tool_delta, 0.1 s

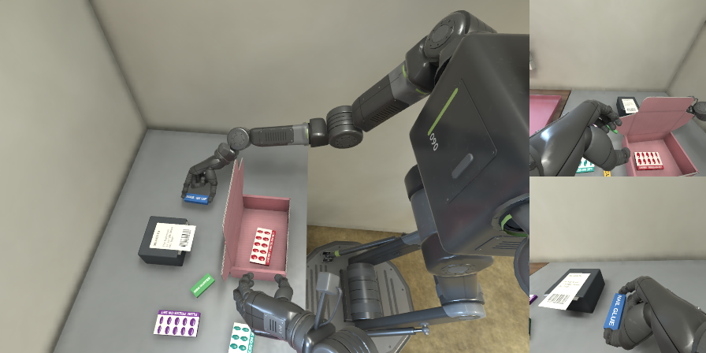R -202 815 491, -13 71 -69, -98 0 18, 43, tips 15 13 124, 15 98 126, 6 45 63, -10 42 56, -22 41 51. L -1 611 177, -3 70 71, 100 0 4, 40, tips 15 -19 125, 21 -74 125, 4 -74 125, -12 -75 122, -28 -77 109. Base. Camera 880, 0 82 57, 100 0 0

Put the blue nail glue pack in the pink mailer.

R544491467501499499485t501511499i500489503m500500500r500500500l500500500 L500500500500500500500t500500500i500500501m500500500r500500500l500500500
